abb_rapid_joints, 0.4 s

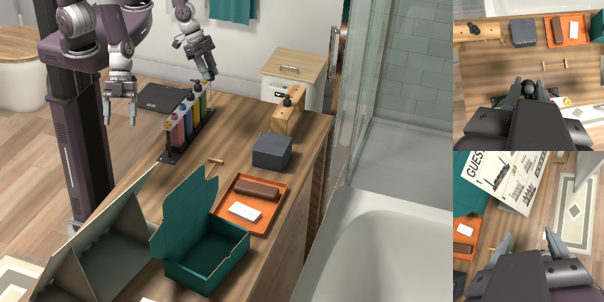R joints 22 -10 62 111 -104 26 151, 314 -390 1094, 18 -52 -83, -95 -32 0, 69. L joints -32 33 8 117 51 -9 -38, 459 -32 1101, 46 -14 -88, -30 -95 0, 30. Torso joints 881. Base. Camera 1206 -1688 2145, -31 74 -60, 92 38 0
T_ROB_R: MoveAbsJ [21.5,-10.1,62.2,111.5,-104.3,25.7,150.5], vmax, fine, tool0;
T_ROB_R: g_MoveTo 68.6;
T_ROB_L: MoveAbsJ [-32.5,32.9,7.6,117.3,51.0,-9.3,-37.5], vmax, fine, tool0;
T_ROB_L: g_MoveTo 30.3;
Set_torso [881.0];
Set_base [0.0,0.0,0.0];

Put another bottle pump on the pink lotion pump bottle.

T_ROB_L: MoveAbsJ [-49.2,36.1,1.3,122.4,73.7,-15.4,-44.1], vmax, fine, tool0;
T_ROB_L: g_MoveTo 16.2;
Set_base [0.1,0.1,0.0];
